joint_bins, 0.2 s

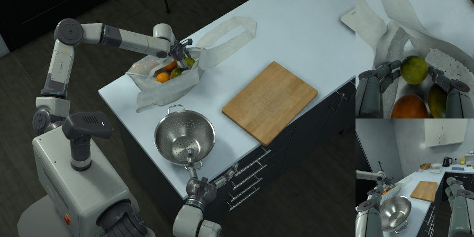R joints 33 41 42 141 -93 81 -81, 422 -268 374, 84 54 -7, 54 -84 -6, 126, tips 0 -75 146, 12 74 147, -12 74 147. L joints -43 138 40 94 111 -40 102, 745 300 38, 39 -21 -90, -44 -90 2, 53, tips 0 35 146, 12 -36 146, -12 -35 147. Torso joints 178. Camera -11 -750 1722, 28 43 -86, 80 -59 -4

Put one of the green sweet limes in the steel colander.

128 128 128 128 128 128 128 255 128 128 128 128 128 128 128 128 128 128 128 128 128 128 128 128 73 128 122 127 128 133 127 128 133 127 128
